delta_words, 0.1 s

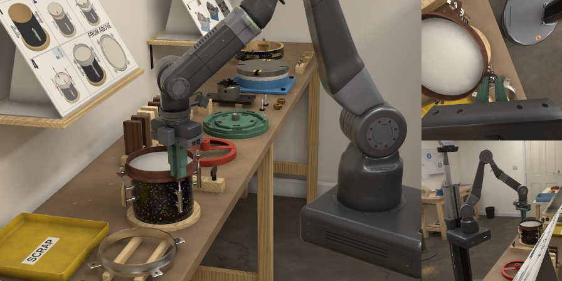R -93 625 1458, 0 100 0, 80 0 -60, 10. Base. Camera 1618, -1 36 93, 100 3 0

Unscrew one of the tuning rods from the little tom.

R right 0 tipaway 0 close 10
